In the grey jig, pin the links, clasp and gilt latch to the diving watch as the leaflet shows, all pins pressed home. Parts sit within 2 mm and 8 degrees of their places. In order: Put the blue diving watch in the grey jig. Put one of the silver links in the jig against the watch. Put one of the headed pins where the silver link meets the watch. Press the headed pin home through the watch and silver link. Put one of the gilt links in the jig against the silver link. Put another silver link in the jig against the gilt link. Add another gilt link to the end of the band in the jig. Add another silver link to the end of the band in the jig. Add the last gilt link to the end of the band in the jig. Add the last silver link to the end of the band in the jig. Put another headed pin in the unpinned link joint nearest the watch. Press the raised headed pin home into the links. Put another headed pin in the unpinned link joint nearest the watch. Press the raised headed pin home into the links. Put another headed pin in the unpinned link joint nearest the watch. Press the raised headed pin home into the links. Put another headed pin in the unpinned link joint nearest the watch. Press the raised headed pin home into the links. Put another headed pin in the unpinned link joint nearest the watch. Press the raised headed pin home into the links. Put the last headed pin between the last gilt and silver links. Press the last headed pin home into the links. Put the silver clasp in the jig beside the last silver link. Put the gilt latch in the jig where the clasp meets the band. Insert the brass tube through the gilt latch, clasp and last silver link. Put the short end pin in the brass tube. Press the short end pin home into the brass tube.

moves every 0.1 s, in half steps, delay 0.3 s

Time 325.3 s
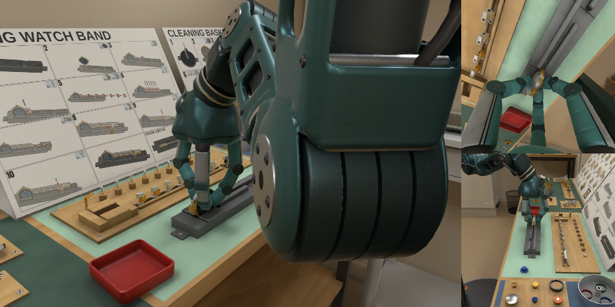C520 R491568370500600500580500440012t500480653i510506652m491505652e514525296

Rt500498499i502501500m498501500
R500500500t500498499i503502500m497502500
Rt500495499i507504500m493504500
Rt500494500i510506500m489506500
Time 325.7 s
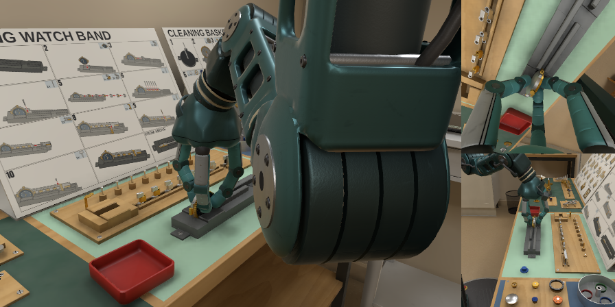C520 R491568370500600500580500440015t500478653i511506652m490506652e514525296

Rt500498500
Rt500502500
hold
hold
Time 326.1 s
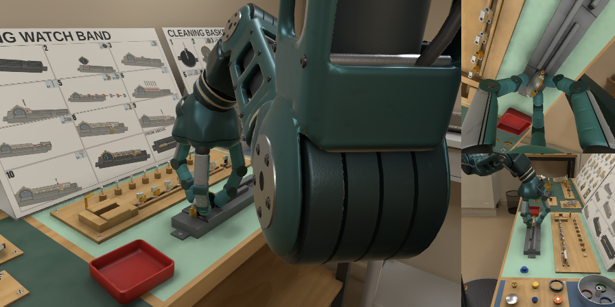C520 R491568370500600500580500440030t500472653i518511652m482510652e514525296

R500484500
R500468500
R500454500
R499448506t500503500i498499500m502499500
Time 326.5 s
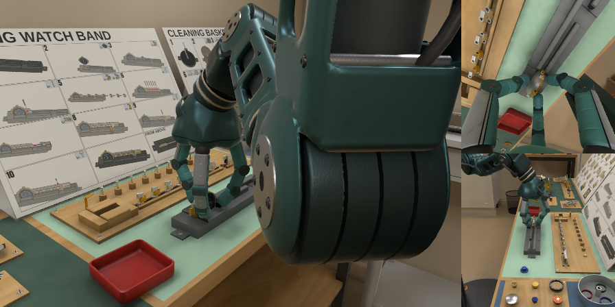C520 R491568370500600500580500440034t500475652i522513652m478513652e514525296

R500462544t500505500i496498500m504498500
R500482585t500505500
R501496612t500505500i496498500m504498500
R501502621t500504500i496498500m504498500
